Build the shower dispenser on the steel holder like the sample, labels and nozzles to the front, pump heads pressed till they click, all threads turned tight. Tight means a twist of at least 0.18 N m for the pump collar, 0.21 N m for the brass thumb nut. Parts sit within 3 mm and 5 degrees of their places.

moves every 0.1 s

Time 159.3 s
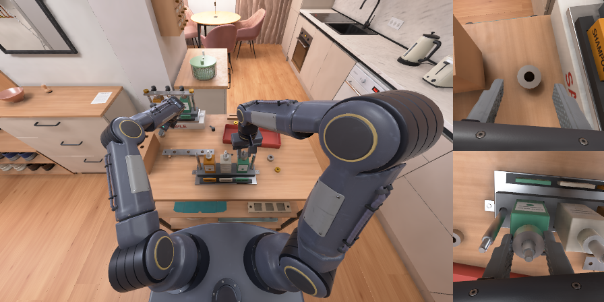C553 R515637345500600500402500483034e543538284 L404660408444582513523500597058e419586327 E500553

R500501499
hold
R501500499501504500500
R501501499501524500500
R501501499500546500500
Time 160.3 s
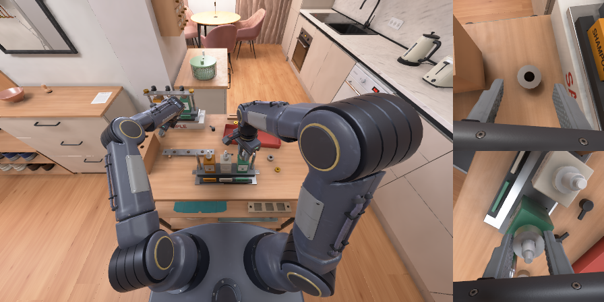C553 R515638345500600500451500587034e533538280 L404660408444582513523500597058e419586328 E500553

R501501499500558500500e475503495
R501501499500558500500
R500501499500557500500
R501501499500559500500e471508495
R501501499500558500500
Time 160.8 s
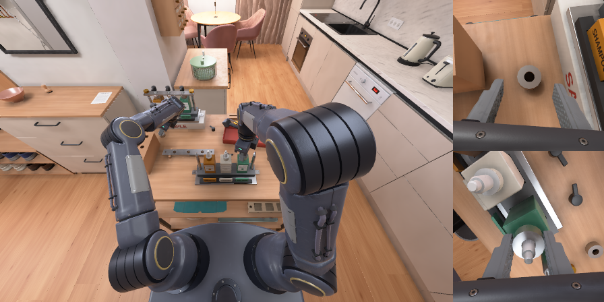C553 R515638345500600500554500584034e520540277 L404660408444582513523500597058e419587327 E500553

R501501499500559500500
R501501499500558500500e470512497
R501501499500557500500
R500501499500557500500e469516498
R500501499500558500500
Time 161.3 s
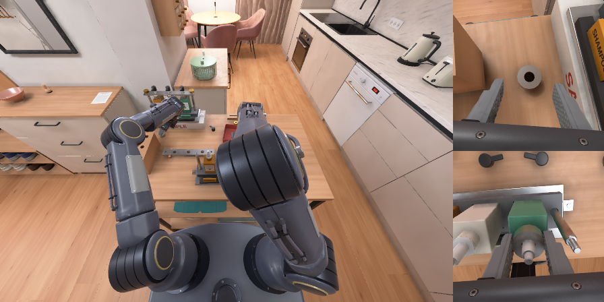C553 R515638345500600500600500490034e505546275 L404660408444582513523500597058e419586328 E500553

R500501499500558500500
R500501499500557500500e473521500
R500501499501558500500
R500501499501559500500e474523501
R500501499501557501500
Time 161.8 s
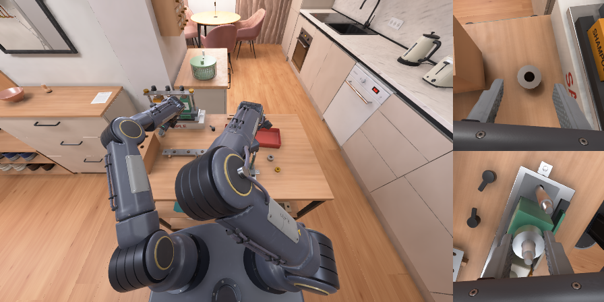C553 R515638345501600500537500407034e491557274 L404660408444582513523500597058e419586328 E500553

R500501500501558501500e478524504
R500501500500557500500
R500501500500557500500
R501501499501553500500e484523504
R501501499501534500500
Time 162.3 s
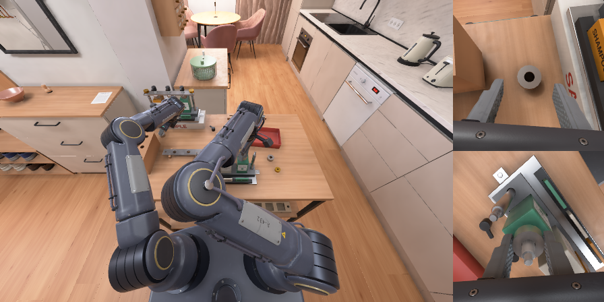C553 R515638345500600500437500422034e481568275 L404660408444582513523500597058e419586328 E500553

hold
hold
hold
R501501499500500500511
hold
hold
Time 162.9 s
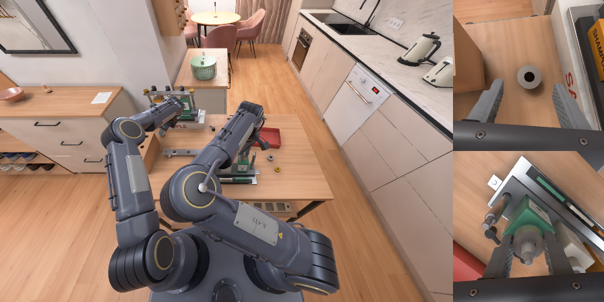C553 R515638345500600500428500431038e480570276 L404660408444582513523500597058e419586328 E500553

hold
hold
hold
R501499499500486500500
R501499499500463500500
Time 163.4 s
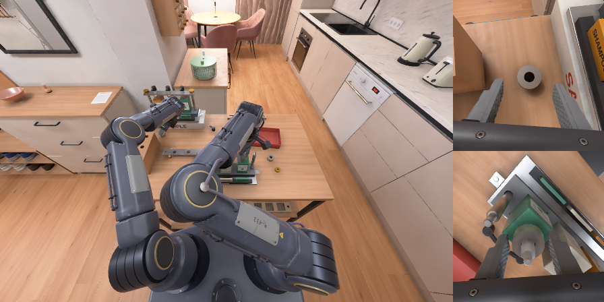C553 R515639345500600500440500420045e480569275 L404660408444582513523500597058e419586327 E500553

R501499499500447500500e515480498
R501499499500442500500
R501499499500442500500e518479500
R501499499500442500500
R501499499500441500500e522480501
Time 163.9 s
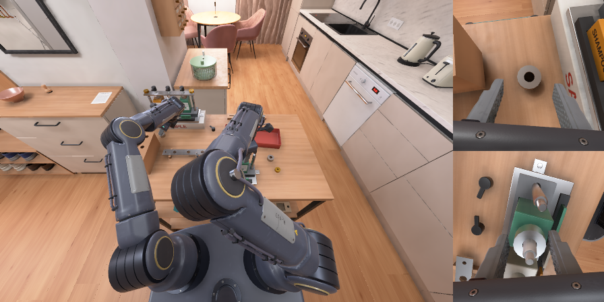C553 R515639345500600500543500410045e490557274 L404660408444582513523500597058e419586327 E500553

R501499499500441500500
R501499499500441500500
R501499499500442500500e525482503
R501499499500441500500
R501499498500442500500e526486505
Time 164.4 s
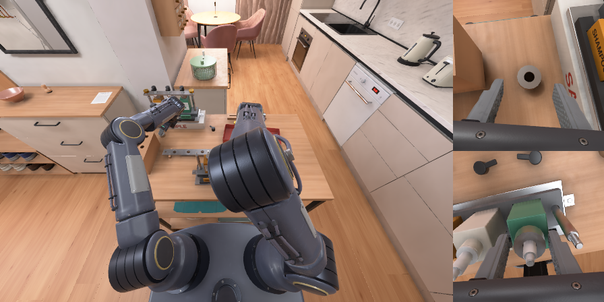C553 R515639345500600500600500498045e504547275 L404660408444582513523500597058e419586327 E500553

R501499499500441500500
R501499499500442500500
R501499499500442500500e526490507
R501499499500442500500
R500499499500454500460
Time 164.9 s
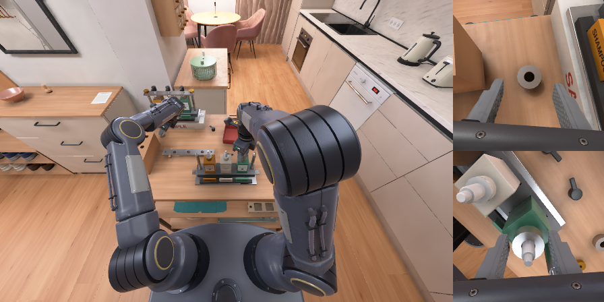C553 R515638345500600500548500588045e519540277 L404660408444582514523500597058e419586327 E500553

R501499499501478500460
R501500498501495500460
hold
R501499499500501500464
hold
